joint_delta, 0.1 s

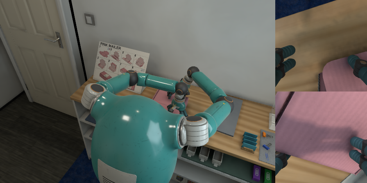R joints 73 34 -58 74 86 -78 -80, 525 -31 891, -2 35 -94, -64 71 28, 90, tips 0 -54 146, 12 53 146, -12 53 147. L joints 80 14 -70 91 73 -94 -18, 355 -88 875, 0 2 -100, 33 94 2, 82, tips 0 51 145, 12 -48 146, -12 -48 146. Torso joints 487. Base. Camera -584 -287 1890, 68 33 -65, 43 -90 -1

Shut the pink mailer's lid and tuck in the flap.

R460523542517533536474499t500501499i500499500m500501500 L483498487498482517499498t500498501i500500501m500500500 B500500500
